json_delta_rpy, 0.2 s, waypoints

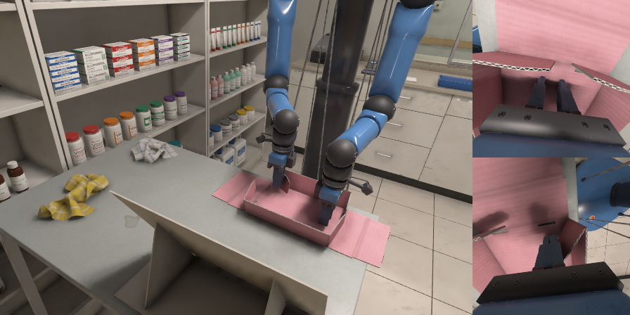R 421 -24 858, 0 0 -100, -100 4 0, 2. L 482 160 835, 0 0 -100, 100 0 0, 26. Base. Camera 1242 257 1439, -76 -41 -50, -50 87 4

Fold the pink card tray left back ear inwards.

{"right": {"position": {"x": -8.7, "y": 11.1, "z": 0.0}, "rotation": {"roll": 0.2, "pitch": 0.0, "yaw": 0.2}, "grip": 0.06}, "left": {"position": {"x": -0.3, "y": -0.3, "z": -9.9}, "rotation": {"roll": -0.1, "pitch": 0.2, "yaw": 0.0}}, "base": {"forward": 0.0, "left": -0.1, "turn_left": 0.0}}
